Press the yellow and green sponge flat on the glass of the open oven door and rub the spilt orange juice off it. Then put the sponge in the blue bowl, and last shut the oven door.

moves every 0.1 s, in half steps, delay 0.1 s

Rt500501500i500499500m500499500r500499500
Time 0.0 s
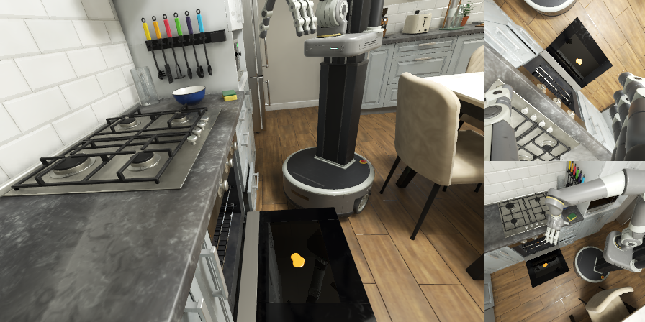C530 R534504463500600500565500424152t500408676i530590678m500590678r470590678e578409548

R497502505500504500500t500509500i500491500m500491500r500491500
R492506515500510500500t500512500i500488500m500488500r500488500
R481514528500520500500t500511499i500489499m500489499r500489499
R472520541500530500500t500508499i500490499m500490499r500490499
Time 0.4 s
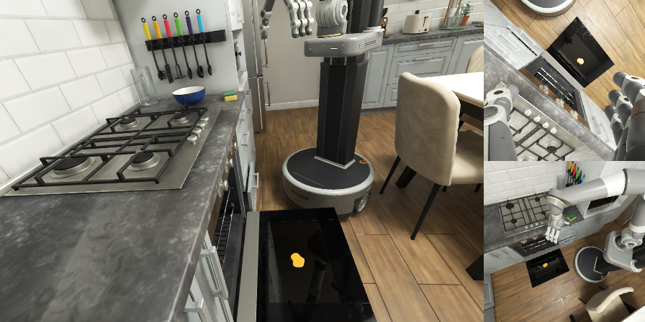C530 R532505466500600500561500421139t500417677i530580679m500580679r470580679e578408548

R467522546500534500500t500507500i500489500m500489500r500489500
R465524549500536500500t500506500i500488500m500488500r500488500
R465524549500538500500t500507500i500488500m500488500r500488500
R465524549500538500500t500507499i500489500m500489500r500489500
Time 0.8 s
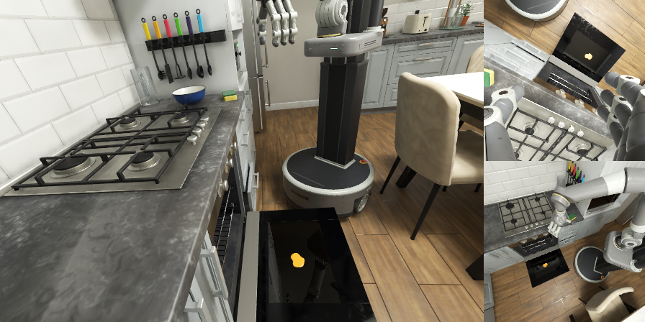C530 R525510476500600500538500407117t500425676i530566678m500566678r470566678e578407552

R467522548500536500500t500508499i500495500m500495500r500495500
R467522548500536500500t500509499i500496500m500496500r500496500
R467522548500538500500t500510500
R467524548500536500500t500501501i500497500m500497500r500497500
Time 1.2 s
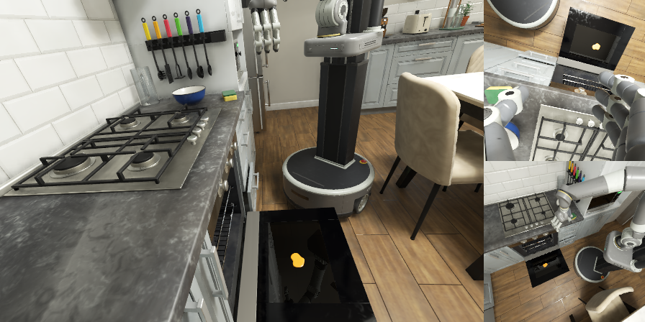C530 R518515487500600500510500400101t500434676i530558678m500558678r470558678e578407554

R465524549500536500500t500509501i500492500m500492500r500492500
R465524549500536500500t500501500i500499500m500499500r500499500
R465524549500538500500t500511500i500496500m500496500r500496500
R467524548500538500500t500501499i500503500m500503500r500503500
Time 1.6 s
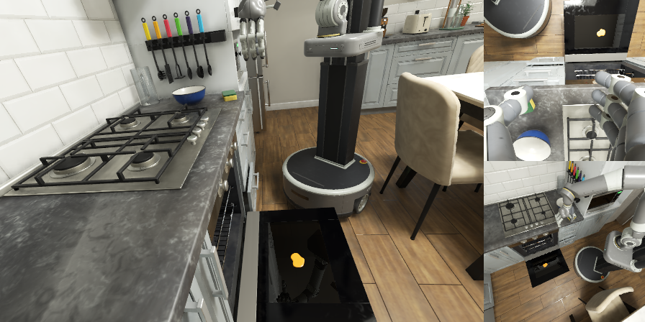C530 R510521497500600500481500402091t500440676i530554678m500554678r470554678e576407556

R466524551501536502500i500503500m500503500r500503500
R465524549501536502500
R465524549500536500500
R466524551500536500500
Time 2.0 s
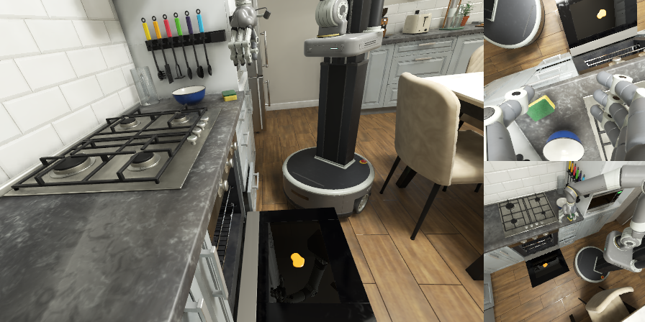C530 R503526508500600500454500411092t500441676i530556678m500556678r470556678e574407557

R467524548500538500500
R467524548500538500500
R467524546500536500500
R467524548500536500500
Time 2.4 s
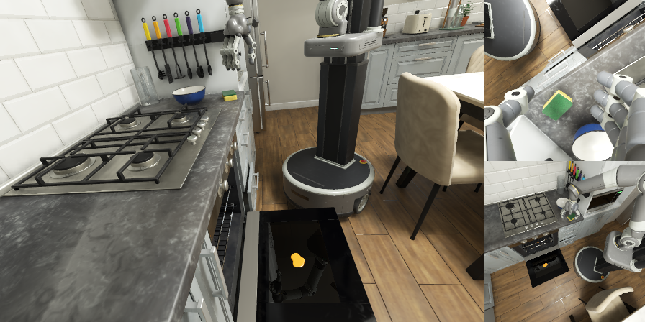C530 R495532519500600500430500428092t500441676i530557678m500557678r470557678e570409558

R465522549501536502500
R467522546501536502500
R467524546500538500500
R467524546500538500500
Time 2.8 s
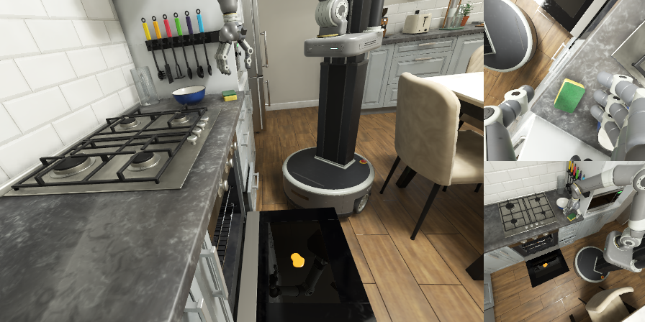C530 R488537529500600500413500451092t500441676i530557678m500557678r470557678e565411558

R468524550500536500500
R467522548500536500500
R472518541501530502500
R479514528501520502500
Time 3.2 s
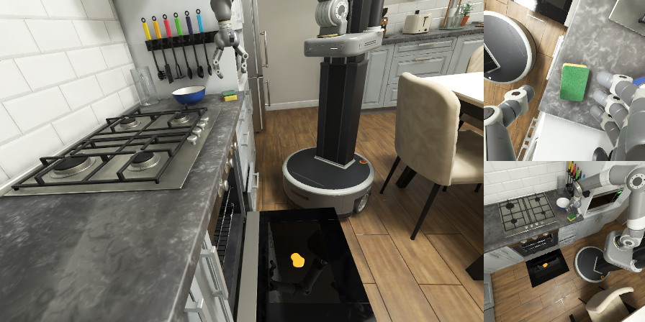C530 R481542540501600500403500477092t500441676i530557678m500557678r470557678e559414558

R490508515500512500500
hold
R501500502
hold
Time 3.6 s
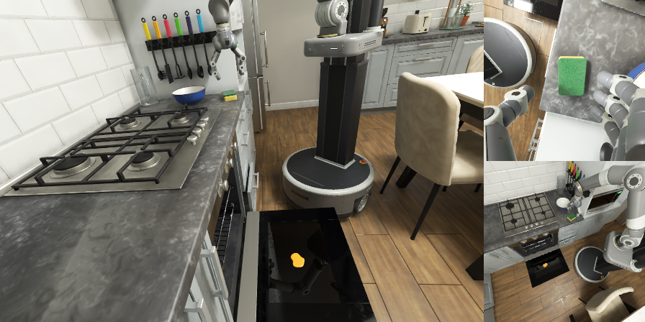C530 R479543543501600500401500485092t500441676i530557678m500557678r470557678e556416558

Rt500501500i500499500m500499500r500499500
R496508499t500506500i500495500m500495500r500495500
R492522500500498500500
R485540500500496500500i500495500m500495500r500495500
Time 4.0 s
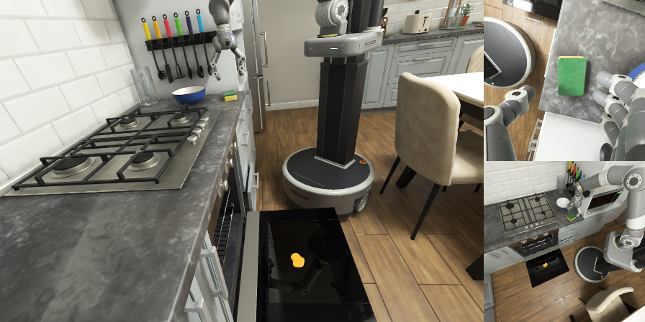C530 R478545543500600500401500484088t500443676i530554678m500554678r470554678e556416558

R478560502500494500500t500503500i500498500m500498500r500498500
R480564503t500511500i500494500m500494500r500494500
R488558501501498502500t500505500i500497500m500497500r500497500
R496546499501498502500t500512499i500493500m500493500r500493500
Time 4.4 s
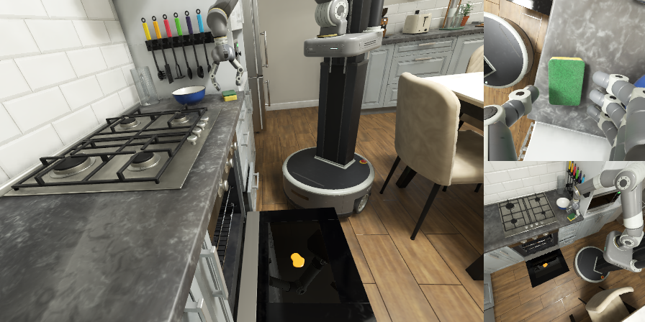C530 R474557544501600500402501481076t500450676i530549678m500549678r470549678e548422556

R500538500t500496500i500501500m500501500r500501500
R501530502
R501522502
R500512500
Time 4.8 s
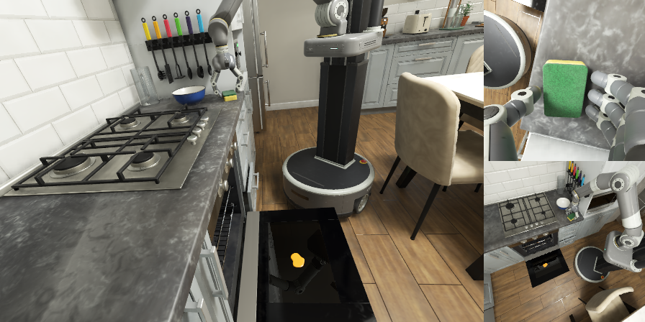C530 R474565544500600500402501480075t500450676i530549678m500549678r470548678e544427555

hold
hold
Rt500501500i500499500m500499500r500499500
Rt500510500i500491500m500491500r500491500
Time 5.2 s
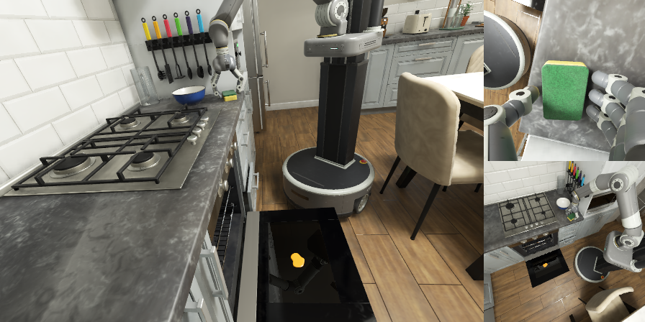C530 R474566544500600500402500480077t500448676i530549678m500549678r470549678e543427555

Rt500512500i500488500m500488500r500488500
Rt500512500i500488500m500488500r500488500
Rt500504500i500498500m500498500r500498500
Rt500513498i500494499m500494499r500494499
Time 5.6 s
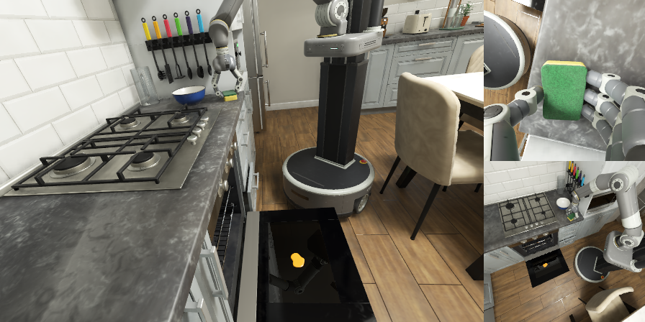C530 R474566544500600500402500480057t500458676i530539678m500538678r470539678e543427555

Rt500522495i500489498m500489498r500489498
Rt500526492i500486497m500486497r500486497
Rt500522493i500486497m500486497r500487497
Rt500513497i500491499m500490499r500491499
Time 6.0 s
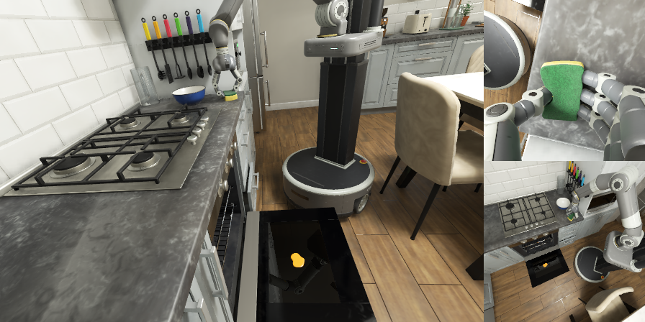C530 R474566544500600500402500480037t500472673i530532677m500532677r470531677e543427555

Rt500505500i500495500m500494500r500495500
Rt500501501m500496500
Rt500500501i500498500m500497500r500497500
Rt500499501i500498500m500498500r500498500
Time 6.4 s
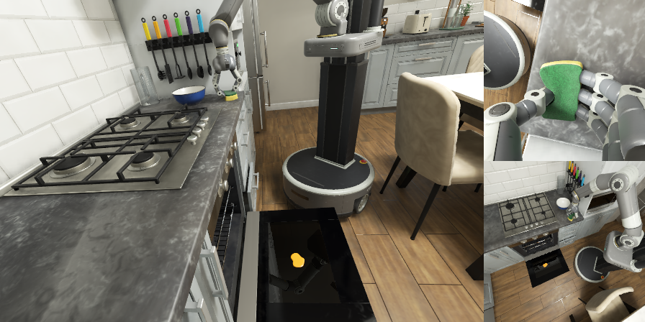C530 R474566544500600500402500480035t500472674i530529677m500530677r470529677e543427555

R502496499i500499500r500499500
R503478497t500501500i500499500m500498500r500499500
R507456494t500501500m500498500
R513428488i500499500r500499500
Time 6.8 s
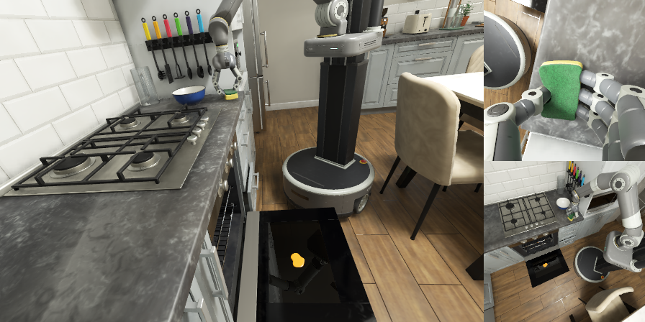C530 R474563543500600500402500480041t500467676i530531678m500531678r470531678e544426555

R524418475m500498500
R540432450t500503499
R554456430
R559472420500498500500
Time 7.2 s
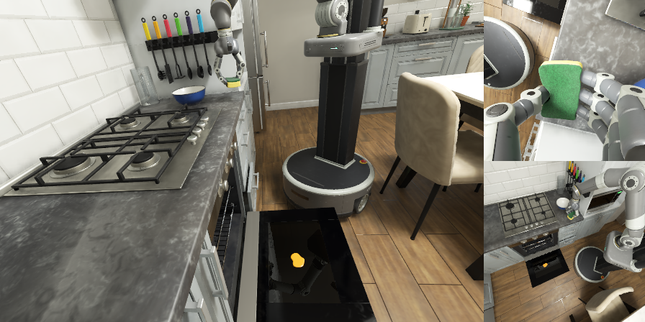C530 R481547535500600500402500481044t500465676i530531678m500532679r470531678e555418555

R561484417
R561490417499498498500
R561496417m500498499
R561500417
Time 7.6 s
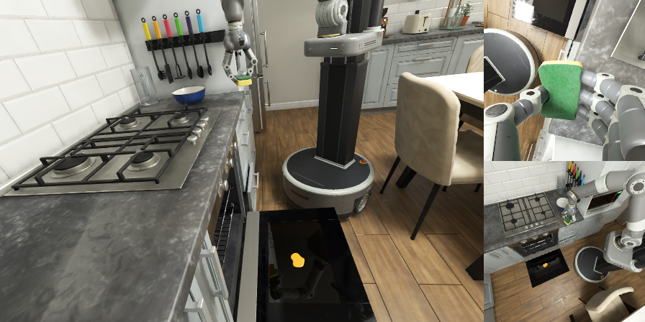C530 R494544517500600500402500479045t500464676i530531678m500532679r470531678e564414550

R560502416
R557504412
R553508411
R553510411500502500500
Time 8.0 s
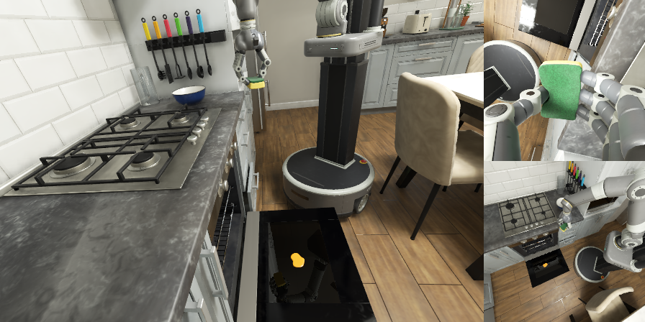C530 R507545498500600500402500479045t500464676i530531678m500532678r470531678e570414544

R550512410500504500500
R546514409499506498500
R542518408499506498500
R540520409498506501500
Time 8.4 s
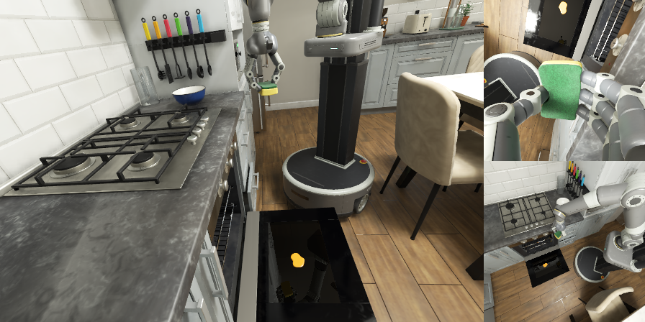C530 R518548478501600500401501483045t500464676i530531678m500532678r470531678e572417534

R539522407498508501500
R535524408498510501500
R531528407498512501500
R529530405498512501500
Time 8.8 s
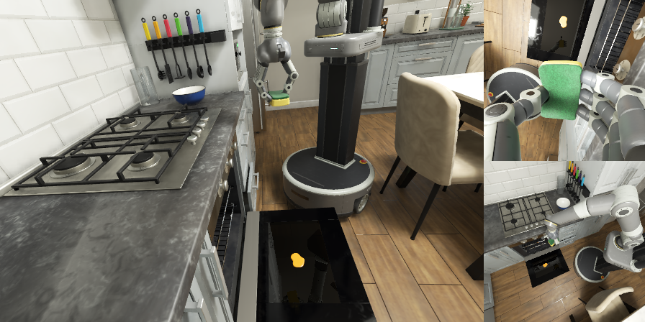C530 R526553457500600500401500490045t500464676i530531678m500532678r470531678e574425522

R529530405498512501500
R527530406498512501500
R527530406498512501500
R527532408498512501500
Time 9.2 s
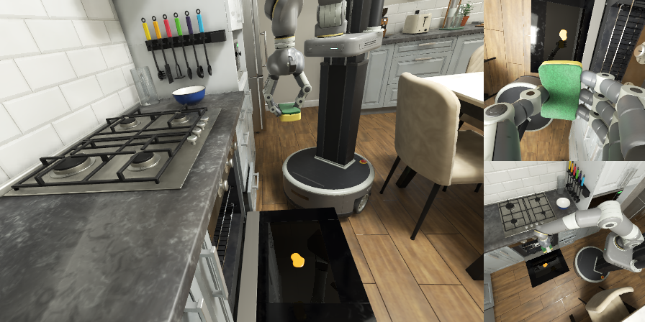C530 R532560436500600500400500499045t500464676i530531678m500532678r470531678e576437509

R525528417498512501500
R517520440498508501500
R509510464498504501500
R502504485
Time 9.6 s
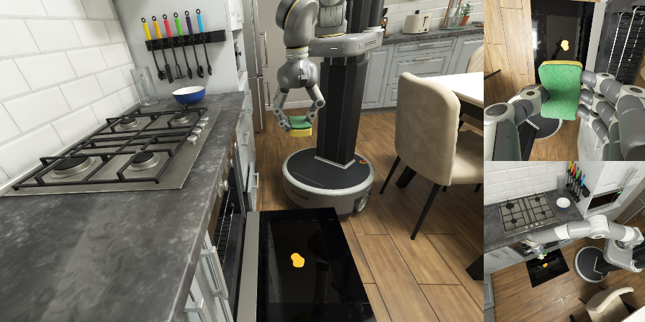C530 R537565420500600500400500507045t500464676i530531678m500532678r470531678e578451498

hold
hold
hold
hold
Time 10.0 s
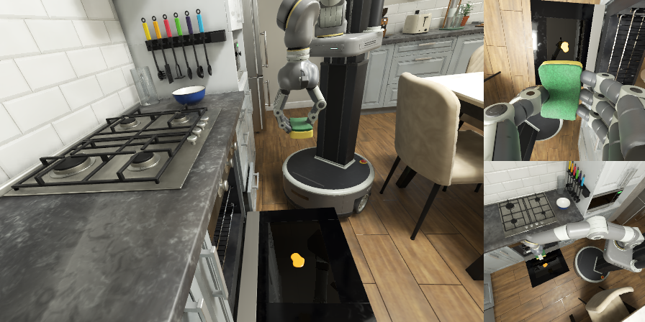C530 R537565418500600500400500507045t500464676i530531678m500532678r470531678e578453497

hold
R500502500
R500510500e498512501
R501520502e498522501
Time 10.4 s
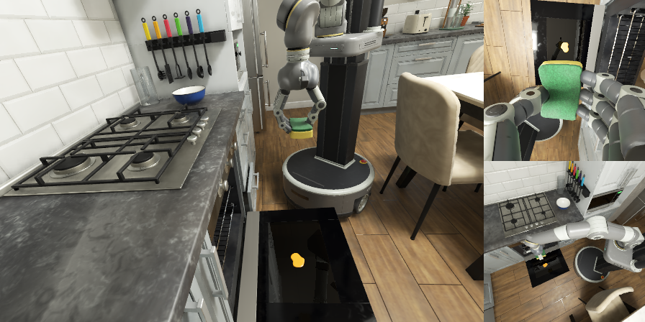C530 R537566418500600500400500507045t500464676i530531678m500532678r470531678e578453497

R501528502e500530500
R500534500e500536500
R500544500e499544498
R500550500e499548498
